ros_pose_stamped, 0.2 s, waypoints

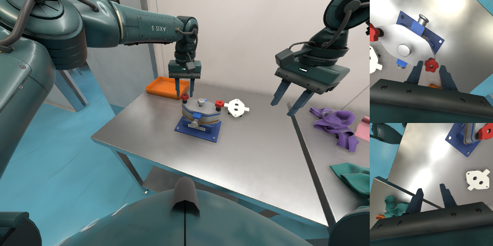R 397 -284 222, -1 0 -100, 91 41 -1, 42. L 554 1 168, -1 1 -100, 5 100 1, 42. Base. Head 0 45. Camera 111 0 436, 71 0 -70, 0 -100 0
right_pose: {position: {x: 0.3968, y: -0.2836, z: 0.2220}, orientation: {x: -0.543, y: -0.840, z: 0.002, w: 0.002}}
right_gripper: {position: 0.0418}
left_pose: {position: {x: 0.5544, y: 0.0010, z: 0.1684}, orientation: {x: -0.024, y: -1.000, z: -0.003, w: 0.003}}
left_gripper: {position: 0.0417}
base: {forward: 0.0000, left: 0.0000, turn_left: 0.000}
head: {pan: 0.001, tilt: 0.780}

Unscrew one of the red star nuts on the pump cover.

right_pose: {position: {x: 0.3965, y: -0.2835, z: 0.2222}, orientation: {x: -0.542, y: -0.840, z: 0.003, w: 0.001}}
left_pose: {position: {x: 0.5542, y: 0.0008, z: 0.1559}, orientation: {x: -0.026, y: -1.000, z: -0.003, w: 0.002}}
base: {forward: 0.0001, left: 0.0000, turn_left: 0.000}
